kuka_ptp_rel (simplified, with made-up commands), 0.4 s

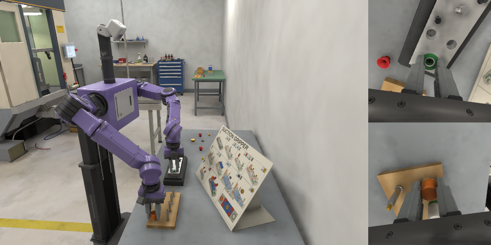R joints 128 58 13 93 -52 -56 -72, 472 -454 42, 0 0 -100, -98 -18 0, 26. L joints 88 -15 73 59 -57 -89 35, 460 -160 72, 0 0 -100, 90 43 0, 20. Torso joints 821. Base. Camera 803 -1137 689, -26 90 -34, 96 27 -2

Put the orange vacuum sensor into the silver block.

R: PTP_REL {A1 2.75, A2 0.32, A3 -1.02, A4 1.14, A5 0.39, A6 -1.59, A7 0.74}
R: GRIP(13.6)
L: PTP_REL {A1 1.41, A2 1.20, A3 1.12, A4 1.71, A5 0.93, A6 -1.43, A7 0.87}
L: GRIP(33.7)
